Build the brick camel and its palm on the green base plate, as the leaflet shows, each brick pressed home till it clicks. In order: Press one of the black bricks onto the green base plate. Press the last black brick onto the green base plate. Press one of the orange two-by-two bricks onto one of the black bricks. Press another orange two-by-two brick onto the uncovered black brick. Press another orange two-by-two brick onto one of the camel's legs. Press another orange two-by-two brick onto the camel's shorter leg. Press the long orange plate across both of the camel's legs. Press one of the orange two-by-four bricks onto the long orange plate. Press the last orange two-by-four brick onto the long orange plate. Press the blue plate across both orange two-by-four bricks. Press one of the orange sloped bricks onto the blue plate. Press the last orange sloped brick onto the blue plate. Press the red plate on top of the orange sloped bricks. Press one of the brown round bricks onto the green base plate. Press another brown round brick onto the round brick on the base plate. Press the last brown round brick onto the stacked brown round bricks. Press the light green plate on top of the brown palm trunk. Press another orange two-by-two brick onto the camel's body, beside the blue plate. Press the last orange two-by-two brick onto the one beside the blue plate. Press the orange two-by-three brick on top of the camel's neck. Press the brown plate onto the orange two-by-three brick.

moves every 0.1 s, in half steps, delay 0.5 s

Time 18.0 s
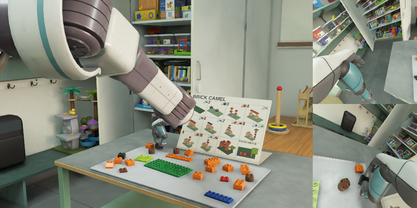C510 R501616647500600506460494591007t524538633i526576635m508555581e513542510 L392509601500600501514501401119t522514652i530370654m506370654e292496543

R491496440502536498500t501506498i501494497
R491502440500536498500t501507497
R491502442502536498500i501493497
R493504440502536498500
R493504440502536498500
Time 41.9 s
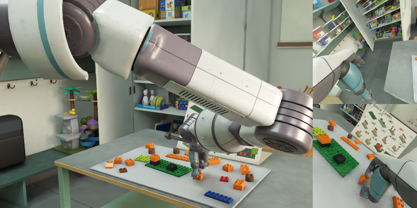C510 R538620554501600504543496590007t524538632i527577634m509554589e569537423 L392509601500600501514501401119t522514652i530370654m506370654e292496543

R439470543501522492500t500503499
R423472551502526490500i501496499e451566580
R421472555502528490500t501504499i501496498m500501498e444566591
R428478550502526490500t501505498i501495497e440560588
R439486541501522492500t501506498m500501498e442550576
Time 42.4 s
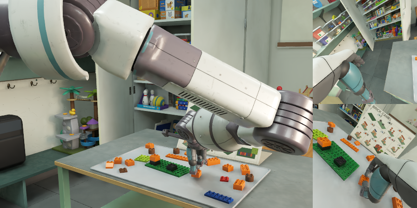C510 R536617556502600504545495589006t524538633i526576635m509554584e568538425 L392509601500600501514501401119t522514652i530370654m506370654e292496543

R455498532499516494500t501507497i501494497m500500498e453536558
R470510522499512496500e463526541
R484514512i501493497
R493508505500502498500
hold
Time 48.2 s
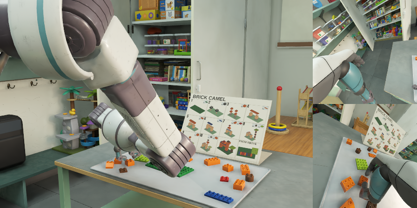C510 R468618593504600502586496550012t524535633i526581636m509554593e509573482 L392509601500600501514501401119t522514652i530370654m506370654e292496543

Rt500503500i500496500
Rt500505500i501495500
Ri501495500
Ri501495500
Rt500499500i500498499
Rt500502498i500496497m500500497
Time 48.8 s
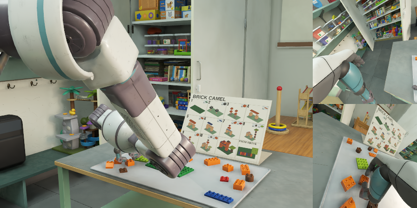C510 R468619593503600503586496550012t524535633i526581636m509554593e509574482 L392509601500600501514501401119t522514652i530370654m506370654e292496543

Rt501505497i501494497m500499496
Ri501495497
R500498500t501507498i501494498m500500496
R502492498t501507497i501493497m500500496
R508482499500498500500m500500496
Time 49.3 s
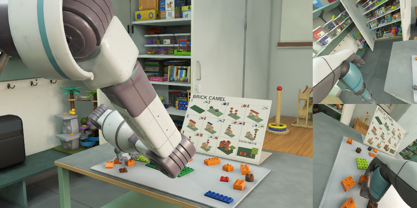C510 R468619593503600503586496550006t524538633i527576636m509554593e510574482 L392509601500600501514501401119t522514652i530370654m506370654e292496543

R519474497498494498500m500500496
R537464496499488496500
R558454493499482494500m500500496e565470486
R574450491499480492500e578464479
R578454490497478491500m500501497e579462474
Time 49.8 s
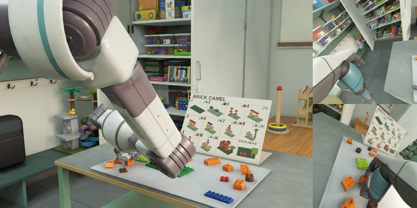C510 R468618593503600503586496550006t524538633i526576635m509554586e510573482 L392509601500600501514501401119t522514652i530370654m506370654e292496543

R573468489497478491500e569468470
R564478492499482492500e559472469
R548494493501486494500m500501499e543482472
R533508495500490498500e528490478
R519512497500494498500
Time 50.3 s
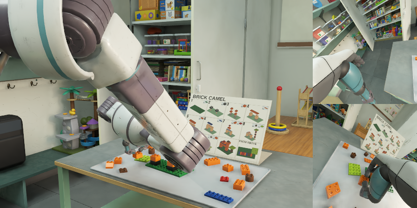C510 R481607591509600503579492561006t524538633i526576635m509554581e526566478 L392509601500600501514501401119t522514652i530370654m506370654e292496543

hold
hold
R500500500
hold
R502502500500498500500
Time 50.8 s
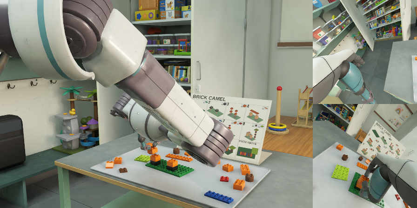C510 R494604589513599503569488571007t524538633i526576635m509555579e535562473 L392509601500600501514501401119t522514652i530370654m506370654e292496543

R502506502
R504508503498498498500
R502506500
R502502500500498500500
R502502500
R506502499500500502500
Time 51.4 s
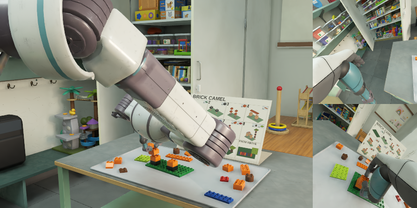C510 R495605589514599504568487572007t524538633i526576635m509556579e536562472 L392509601500600501514501401119t522514652i530370654m506370654e292496543

R508502499501500506500
R508502501500500512500
R506504501500500514500
R504506501498500512500
R502510498499500508500
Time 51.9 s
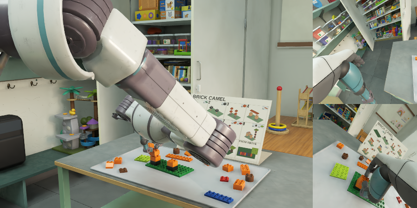C510 R496606589514599504567487573007t524538633i526576635m509556579e536562471 L392509601500600501514501401119t522514652i530370654m506370654e292496543

R502516498499500506500
R502524498
R500528498
R498532500
R498536500
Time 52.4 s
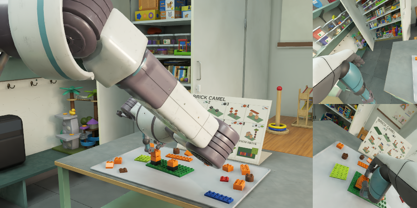C510 R497607589506600503568493573007t525538633i526576635m509556579e538562469 L392509601500600501514501401119t522514652i530370654m506370654e292496543

hold
hold
R500534500
hold
R500524500t500504500i500496500
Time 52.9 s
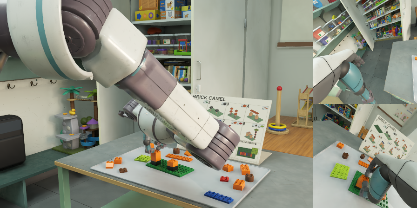C510 R497608589503600504568495573008t525538632i527576634m509556579e538562468 L392509601500600501514501401119t522514652i530370654m506370654e292496543

R500508500t499500500i500499500e504496503
R500498500t500499500i500501500e505492505
R500494500
R500486500t500499500
R502476498502500500500t500499500i500501500
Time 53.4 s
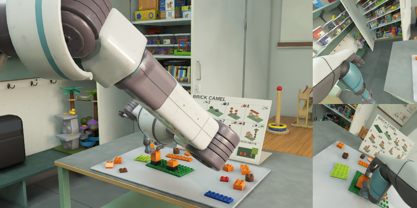C510 R497608589503600504568495573008t525538631i527576633m509556579e538563468 L392509601500600501514501401119t522514652i530370654m506370654e292497543

R515472494502502500500i500502501m500499503
R540478490502504500500t500499501i500503501m500500507
R567490486500506500500t500499502m500500507e535480471
R590504481500508502500i499502501m500500508e542478462
R601514477500508502500m500500507e543478456
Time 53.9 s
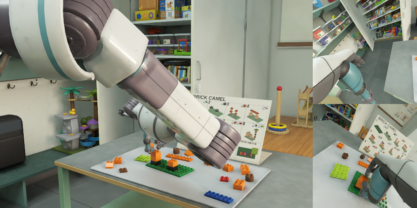C510 R497606590503600503568495573009t524537631i527577633m509556579e538562469 L392509601500600501514501401119t522514652i530370654m506370654e292496543

R603520475500508500500m500499506e539482453
R603516477500510500500e535480455
R603518477498510500500e533480458
R603518477500510500500e530480460
R603520475500508500500e530480460
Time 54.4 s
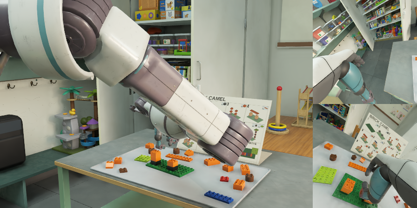C510 R512603586503600504572495570012t524535633i526580635m509555588e545558463 L392509601500600501514501401119t522514652i530370654m506370654e292496543

R603518475500508500500e528478462
R605518475500510500500e523478467
R603516477500510500500e521480471
R603518477500508500500e520482473
R588526479500508500500e515488478
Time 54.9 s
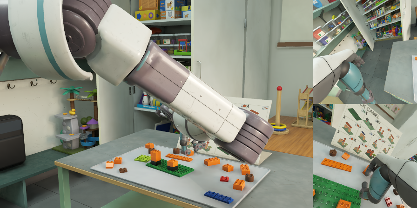C510 R538608581503600503577496564012t524535633i526581635m509554592e554553452 L392509601500600501514501401119t522514652i530370654m506370654e292496543

R567532484500506498500
R540534490500504498500
R517532494
R504522501
hold
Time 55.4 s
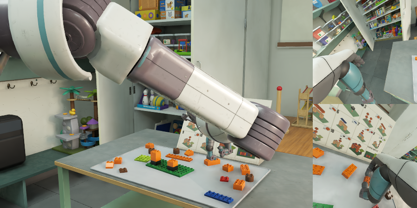C510 R564612575502600503582497558012t524535633i526581635m509554593e560547444 L392509601500600501514501401119t522514652i530370654m506370654e292496543

hold
R498502498
hold
Rt500503500i501497500
Rt500505500i501495500
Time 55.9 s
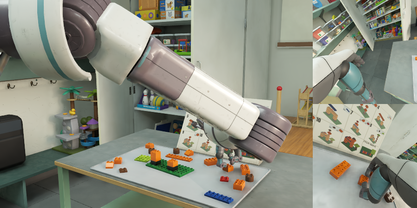C510 R572619574503600503583496556012t524535633i526581635m509554593e561548442 L392509601500600501514501401119t522514652i530370654m506370654e292496543

hold
Rt500498500i499500500
Rt500501499i500498499m500500499
Ri500497498m500500497
R500498500t500502499m500500496
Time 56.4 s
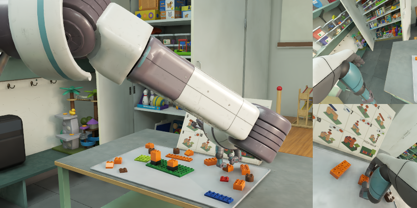C510 R572619573503600503583496555008t524538633i526579635m509554593e561548442 L392509601500600501514501401119t522514652i530370654m506370654e292497543

R498492502t500503499m500500496
R488482502500498500500i500497500m500500496
R469476501500496498500t500503499m500500496
R445474500499494496500t501504499i501496499m500500496
R417474500499492496500t501505499i501495498m500500496e495504505
R399472501499490496500t501506498i501494497e492508511
